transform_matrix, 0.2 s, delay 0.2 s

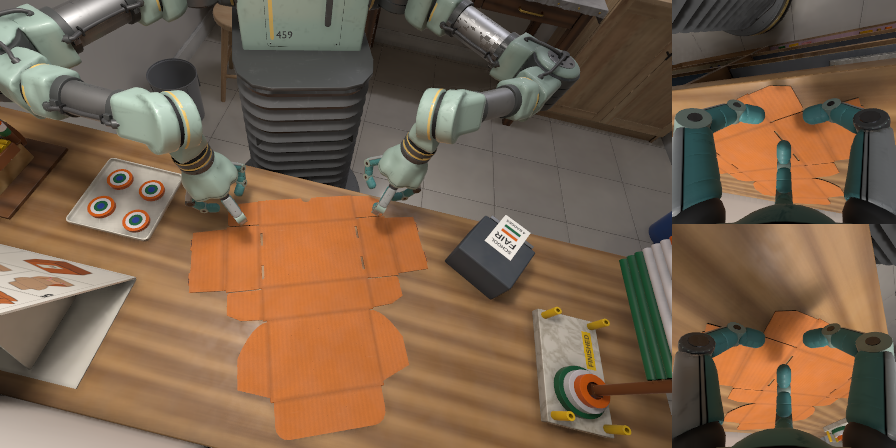R 445 -176 44, 0 21 -98, 1 98 21, 46, tips 0 -31 133, 27 15 133, -27 15 133. L 448 134 46, 0 -21 -98, 1 98 -21, 46, tips 0 31 132, 27 -16 133, -27 -16 133. Base. Camera 819 -81 633, -47 16 -87, 14 98 11
right matrix: -1.000 0.007 -0.002 0.445 0.006 0.978 0.210 -0.176 0.003 0.210 -0.978 0.044; gripper: 0.046; thumb: 0.000 -0.031 0.133; index: 0.027 0.015 0.133; middle: -0.027 0.015 0.133
left matrix: -1.000 0.007 -0.001 0.448 0.007 0.978 -0.210 0.134 -0.001 -0.210 -0.978 0.046; gripper: 0.046; thumb: 0.000 0.031 0.132; index: 0.027 -0.016 0.133; middle: -0.027 -0.016 0.133
base: 0.000 0.000 0.000

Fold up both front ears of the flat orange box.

right matrix: -1.000 0.007 -0.001 0.445 0.006 0.977 0.211 -0.176 0.003 0.211 -0.977 0.030; index: 0.027 0.016 0.133; middle: -0.027 0.016 0.133
left matrix: -1.000 0.007 -0.001 0.447 0.007 0.978 -0.211 0.132 -0.001 -0.211 -0.978 0.030; gripper: 0.047; thumb: 0.000 0.031 0.133
